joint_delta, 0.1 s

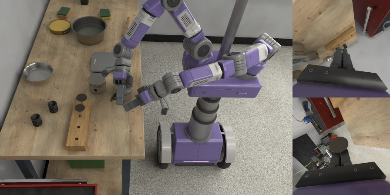R joints 66 9 -3 116 80 45 151, 341 -545 171, 83 -4 -56, -53 28 -80, 8. L joints -45 88 44 37 142 -36 110, 365 -512 167, 4 -77 -63, 70 -43 57, 8. Torso joints 269. Camera 1114 -528 1064, -67 8 -74, 4 100 7

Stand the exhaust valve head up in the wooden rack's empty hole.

R500499500500498500500492 L500496494507498506511514
